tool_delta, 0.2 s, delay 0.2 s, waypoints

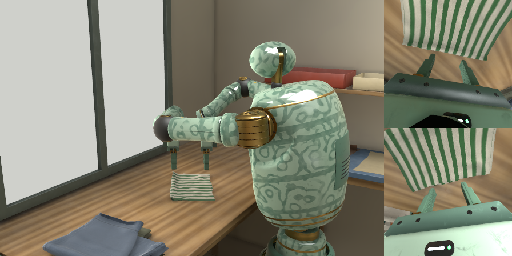R 58 583 1656, 0 100 0, 0 0 100, 62. L -79 582 1657, 1 100 -1, 0 -1 -100, 60. Base. Camera 685, 0 25 97, 100 1 0

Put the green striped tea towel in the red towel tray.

R504496537500500497500 L502500537500500499500 B500500500
